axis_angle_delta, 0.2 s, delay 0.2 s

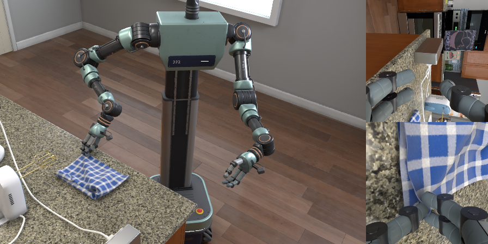R 344 -515 946, 38 -54 -75, 59 -49 65, 0, tips 0 -7 146, 12 2 148, -12 3 147. L 726 38 1076, 53 -81 -24, 10 -22 97, 28, tips 0 23 145, 12 -22 146, -12 -22 146. Camera 1742 -362 2061, -81 17 -56, 17 98 6

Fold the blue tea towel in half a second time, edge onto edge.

right position: 0.4 0.5 0.0; rotation: 0.14 0.97 -0.18 0.1; thumb: 0.0 1.4 -0.7; index: 0.0 -1.1 -0.5; middle: 0.0 -1.0 -0.5
left position: 0.0 0.0 0.0; thumb: 0.0 0.0 0.0; index: 0.0 -0.1 0.0; middle: 0.0 -0.1 0.0
